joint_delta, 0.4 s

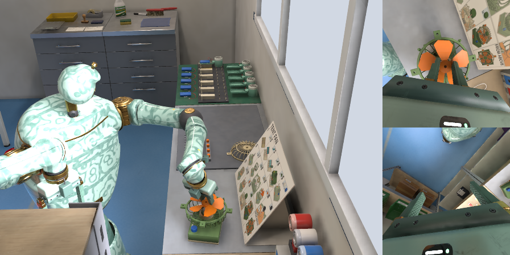R joints 147 61 -103 125 -101 123 -159, 379 -260 277, 0 0 -100, 0 100 0, 110. L joints 108 18 -95 75 136 -139 21, 582 169 133, -2 40 -92, 100 6 0, 29. Torso joints 230. Base. Camera 1301 -754 1113, -56 66 -50, 78 63 -3

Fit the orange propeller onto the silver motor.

L484500503500479510496471 B500500500
